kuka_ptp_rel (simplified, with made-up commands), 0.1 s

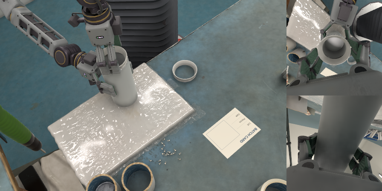R joints 60 48 -85 104 -148 -15 -147, 596 27 112, 40 91 1, -91 40 0, 89. L joints 122 17 -118 83 123 -78 155, 593 20 213, 0 0 -100, -99 -16 0, 88. Torso joints 242. Camera 1044 241 742, -52 -18 -84, -14 98 -12

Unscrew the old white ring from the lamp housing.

R: GRIP(78.9)
L: GRIP(79.6)
